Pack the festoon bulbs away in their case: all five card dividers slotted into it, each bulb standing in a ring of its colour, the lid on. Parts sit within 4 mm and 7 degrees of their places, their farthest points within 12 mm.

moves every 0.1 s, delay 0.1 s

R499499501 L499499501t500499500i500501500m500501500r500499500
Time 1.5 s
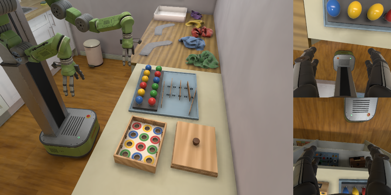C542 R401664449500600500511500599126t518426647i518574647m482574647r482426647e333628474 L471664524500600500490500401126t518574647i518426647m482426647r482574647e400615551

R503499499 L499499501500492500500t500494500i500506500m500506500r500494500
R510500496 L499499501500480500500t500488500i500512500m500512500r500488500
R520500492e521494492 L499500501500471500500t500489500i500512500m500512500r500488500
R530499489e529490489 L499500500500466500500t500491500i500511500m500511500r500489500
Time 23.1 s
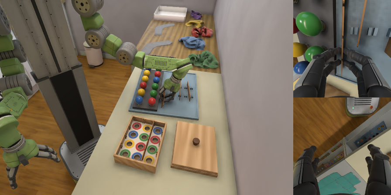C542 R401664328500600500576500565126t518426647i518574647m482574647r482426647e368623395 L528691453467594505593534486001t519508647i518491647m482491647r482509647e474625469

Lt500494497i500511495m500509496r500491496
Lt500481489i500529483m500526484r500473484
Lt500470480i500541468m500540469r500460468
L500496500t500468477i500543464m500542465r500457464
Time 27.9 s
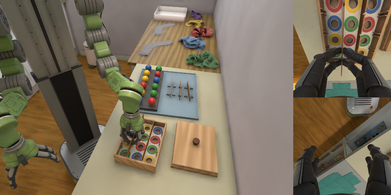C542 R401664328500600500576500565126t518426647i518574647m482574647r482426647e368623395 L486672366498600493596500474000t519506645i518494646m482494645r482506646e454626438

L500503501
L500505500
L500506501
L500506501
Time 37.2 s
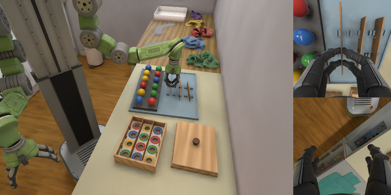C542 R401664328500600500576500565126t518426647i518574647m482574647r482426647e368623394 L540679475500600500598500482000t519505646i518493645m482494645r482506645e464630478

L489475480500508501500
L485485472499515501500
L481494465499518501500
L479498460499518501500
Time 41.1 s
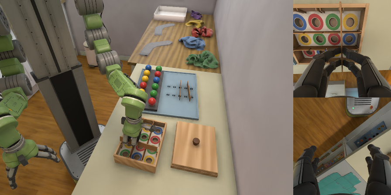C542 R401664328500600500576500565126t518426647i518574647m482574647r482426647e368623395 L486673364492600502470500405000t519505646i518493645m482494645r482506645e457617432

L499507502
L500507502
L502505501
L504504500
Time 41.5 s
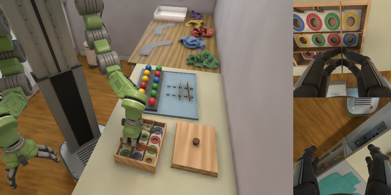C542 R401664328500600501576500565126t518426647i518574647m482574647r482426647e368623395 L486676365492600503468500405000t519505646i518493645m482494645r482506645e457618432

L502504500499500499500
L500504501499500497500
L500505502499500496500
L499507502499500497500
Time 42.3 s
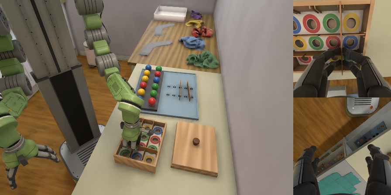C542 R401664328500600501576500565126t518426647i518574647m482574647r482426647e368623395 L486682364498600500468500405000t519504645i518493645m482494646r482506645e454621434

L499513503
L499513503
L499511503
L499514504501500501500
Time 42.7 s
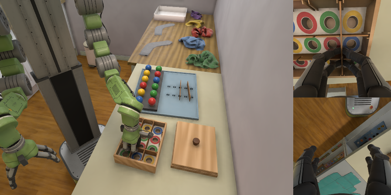C542 R400664328500600500576500565126t518426647i518574647m482574647r482426647e368623395 L486686364499600500469499405000t519504645i518493645m482494645r482506645e454623435

hold
L499514504
hold
hold
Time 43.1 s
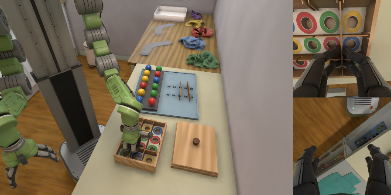C542 R400664328500600500576499565126t518426647i518574647m482574647r482426647e368623394 L486686364499600499469499405000t519504645i518493645m482494645r482506645e454623434

L499509504501500501500
L499505503501500500500t500476485i500534478m500534477r500467478
L499503502t500491496i500513494m500513494r500487494
L499501502t500501500i500500501m500500501r500500501
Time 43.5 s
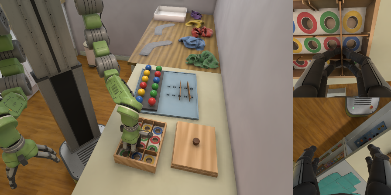C542 R400664328500600500576500565126t518426647i518574647m482574647r482426647e368623394 L486686364500600500469500405000t519504645i518492645m482494645r482506645e454623435

Lt500501500i500499500m500499500r500501500
Lt500501499m500499499r500501499
Lt500502499i500499499m500499499r500501499
Lt500503500i500497500m500497500r500503500
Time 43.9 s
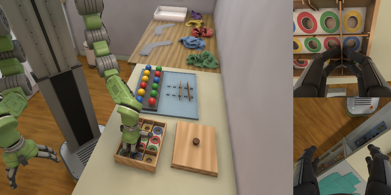C542 R401664328500600500576500564126t518426647i518574647m482574647r482426647e368623395 L486686364499600500469500405001t519507645i518490646m482492646r482509645e454623435

Lt500503500i500497500m500497500r500503500
L500499502r500503500
L500494501t500502500m500498500r500501500
L500488502t500503501i500499501m500498501r500501501
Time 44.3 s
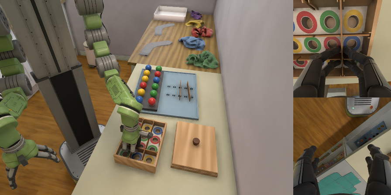C542 R401664328500600501576500564126t518426647i518574647m482574647r482426647e368623395 L486686365499600500469500405007t519510645i518488646m482489646r482512645e454623435

L501481504m500498501r500501501
L503475507500499500500m500498501r500501501
L509475514500494500500t500501500
L515479523500489500500r500501500
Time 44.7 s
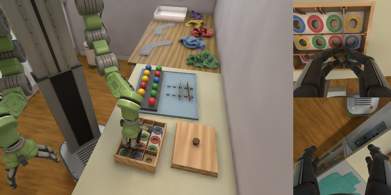C542 R400664328500600501576500565126t518426647i518574647m482574647r482426647e368623395 L487678367500600500470500405010t519513646i518487647m482487646r482513646e454622436

L520487532500484500500i500499500m500499500r500501500
L525494538501481500500t499501500
L527498541501481500500
L527500541501481500500
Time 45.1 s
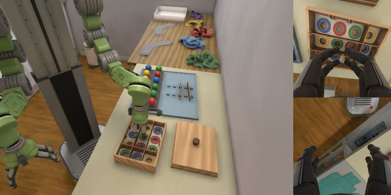C542 R400664328500600501576499565126t518426647i518574647m482574647r482426647e368623395 L497673381500600500494500400012t518514646i518486647m482486647r482514646e455623444

L526501541501481500500
L527500541501481500500
L527500541500481500500
L526500541500480500500
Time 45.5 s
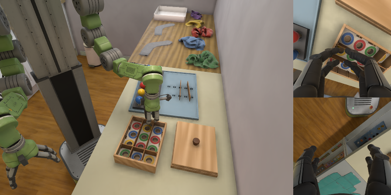C542 R401664328500600501576499565126t518426647i518574647m482574647r482426647e368623395 L508673398499600500523500403012t518514646i518486647m482486647r482514646e457625453

L526500542501481500500
L526500541501481500500
L526500541501481499500
L526500541501481499500
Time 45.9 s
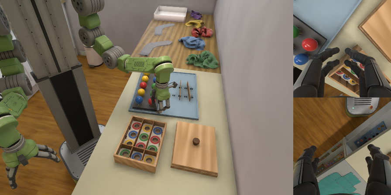C542 R401664328500600501576500565126t518426647i518574647m482574647r482426647e368623395 L520673416499600499551500414013t518514646i518486647m482486647r482514646e459626460

L526500541501481500500
L526500541501481500500
L526500541501481500500
L527500541500481499500
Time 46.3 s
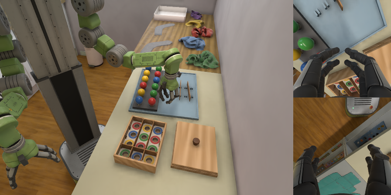C542 R401664328500600500576500565126t518426647i518574647m482574647r482426647e368623395 L531674434499600500573501432013t518514646i518486647m482486647r482514646e462627465

L527499540500481499500
L526500541501480500500
L526500541501481500500
L526500541501482499500
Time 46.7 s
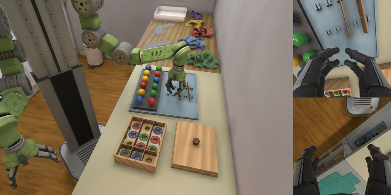C542 R401664328500600500576500565126t518426647i518574647m482574647r482426647e368623395 L543674452499600500590501456013t518514646i518486647m482486647r482514646e469626470

L524504539501482499500
L521507534500483499500
L514511523500488499500
L507512512501494499500
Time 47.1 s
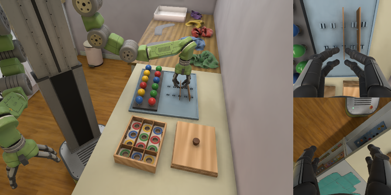C542 R401664328500600500576500565126t518426647i518574647m482574647r482426647e368623395 L553677468499600499598501481013t518514646i518486647m482486647r482514646e477625475

L501507505
L499501501
L498499499500500500500
hold
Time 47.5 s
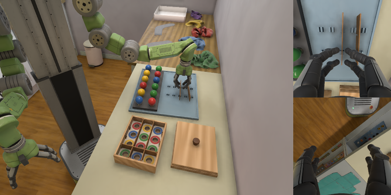C542 R401664328500600500576500565126t518426647i518574647m482574647r482426647e368623395 L555680470499600500599501484013t518514646i518486647m482486647r482514646e478625476

L499499500
hold
hold
L498499500
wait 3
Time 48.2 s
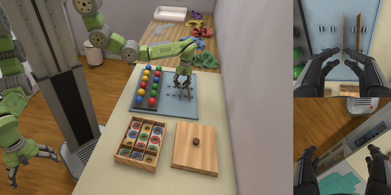C542 R401664328500600500576500565126t518426647i518574647m482574647r482426647e368623395 L554679470499600500599501484013t518514646i518486647m482486647r482514646e478625476

L499504500
L499510500
L499513500
L498515499
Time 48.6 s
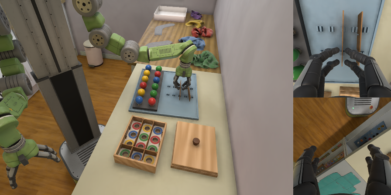C542 R401664328500600500576500565126t518426647i518574647m482574647r482426647e368623395 L555682470499600500599501484013t518514646i518486647m482486647r482514646e478626476

L498514500
L499512500
L499510500
L499508500t500498500i500503500m500503500r500498500
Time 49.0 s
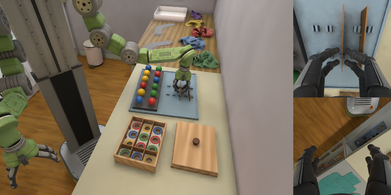C542 R401664328500600500576500565126t518426647i518574647m482574647r482426647e368623395 L554689469499600500599501484013t518514646i518486647m482486647r482514646e478628476

L499504501t500496500i500505500m500505500r500496500
L499501502
Lt500496500i500505500m500505500r500496500
Lt500496500i500505500m500505500r500496500
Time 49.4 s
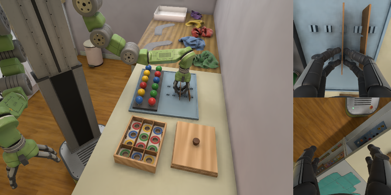C542 R401664328500600500576500565126t518426647i518574647m482574647r482426647e368623395 L555691470499600500599501484005t518510646i518490647m482490647r482511646e478628476

Lt500496500i500505500m500505500r500496500
Lt500501500i500501500m500501500r500498500
Lt500489494i500518490m500518490r500482491
L499496501t501476485i500535476m500534476r500466477
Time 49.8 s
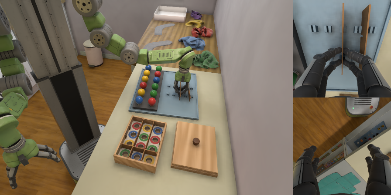C542 R401664328500600500576500565126t518426647i518574647m482574647r482426647e368623395 L555691470499600500599501484001t518509647i518492647m482493647r482509647e478628476

L499492501t501468478i500543464m500544463r500457464
L499486500m500543465r500458466
L499481500
L499475500t500471480i500542466m500542466
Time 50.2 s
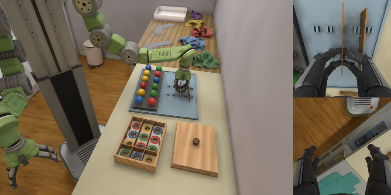C542 R401664328500600500576500565126t518426647i518574647m482574647r482426647e368623395 L555686470499600500599501484000t519506645i518494645m482495645r482507645e478628476

L498471500
L496468496
L493467491500502500500
L488475484500508500500
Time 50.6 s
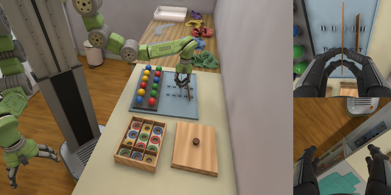C542 R401664328500600500576500565126t518426647i518574647m482574647r482426647e368623395 L554674468500600500599500483000t518506645i518494646m482495645r482507645e478625476

L483485478499515501500
L478493472499518501500
L475498468499518501500
L474500466499518501500
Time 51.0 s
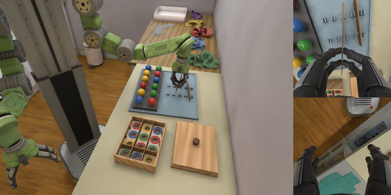C542 R401664328500600500576500565126t518426647i518574647m482574647r482426647e368623395 L546668458499600499593500462000t518506645i518494646m482495645r482507645e474623473

L475500467499518501500
L475500467499518501500
L475500467499518501500
L475500467499518501500
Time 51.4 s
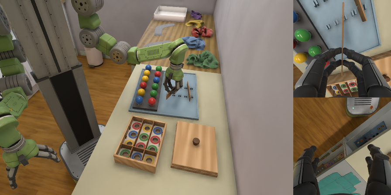C542 R401664328500600500576500565126t518426647i518574647m482574647r482426647e368623395 L536669443498600499579501439000t518506645i518494646m482495645r482507645e466624469

L475499467499518501500
L475500467498518501500
L475500467498518501500
L474500467499518501500
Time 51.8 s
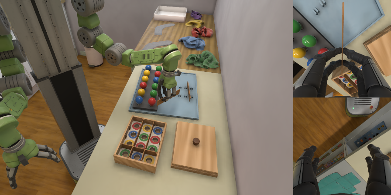C542 R401664328500600500576500565126t518426647i518574647m482574647r482426647e368623395 L525669428497600498559501419000t518506645i518494646m482495645r482507645e461624465

L475499467499518501500
L476500467499518501500
L475500467499518501500
L475500467499518501500
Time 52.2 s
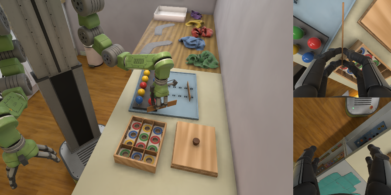C542 R401664328500600500576500565126t518426647i518574647m482574647r482426647e368623395 L514669413495600499535501406000t518506645i518494646m482495645r482507645e458624461

L475499467499518501500
L476499467499518501500
L475500467500518501500
L475500466500517501500
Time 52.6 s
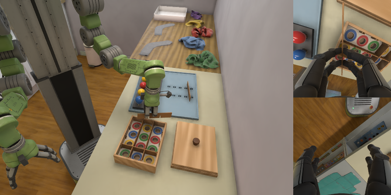C542 R401664328500600500576500565126t518426647i518574647m482574647r482426647e368623395 L504669398494600500508501400000t518506645i518494646m482495645r482507645e457622455

L475500466499517501500
L475502468499516502500
L478505472499515501500
L485507480499512501500
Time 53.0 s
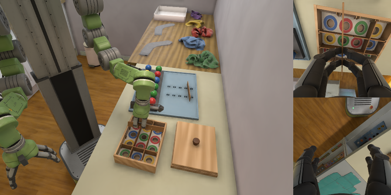C542 R401664328500600500576500565126t518426647i518574647m482574647r482426647e368623395 L493670383492600502483501401000t518506645i518494646m482495645r482507645e456620446

L491508489499509501500
L496505496
L499502500499501500500
hold
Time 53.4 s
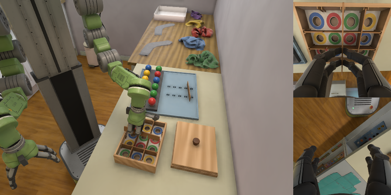C542 R401664328500600500576500565126t518426647i518574647m482574647r482426647e368623395 L490673378492600503472500404000t518506645i518494646m482495645r482507645e455620442

hold
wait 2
L500499502
hold
hold
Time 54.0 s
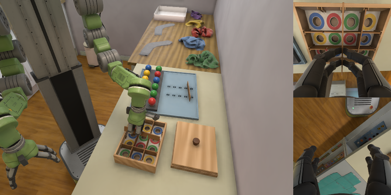C542 R401664328500600501576500565126t518426647i518574647m482574647r482426647e368623395 L490673378492600502472500404000t518506645i518494646m482495645r482507645e455621443

hold
L500503501
L499505501
L499506501
L500507501
